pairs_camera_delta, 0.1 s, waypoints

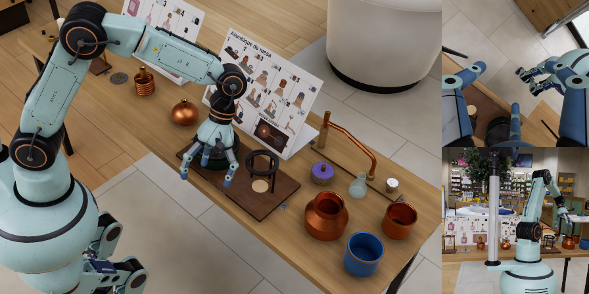R -39 66 1315, -25 89 38, -87 -37 31, 110, tips 0 -63 146, 55 32 147, -55 32 147. Base. Camera 1307, 0 -68 -73

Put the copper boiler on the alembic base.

position x=+1 y=+0 z=+0 rotation rx=-0.4 ry=-0.1 rz=+0.0 grip=+1 thumb thumb_x=+0 thumb_y=-1 thumb_z=+1 index index_x=+0 index_y=+0 index_z=+0 middle middle_x=+0 middle_y=+0 middle_z=+0 | base forward=+41 left=-49 turn_left=+0.7
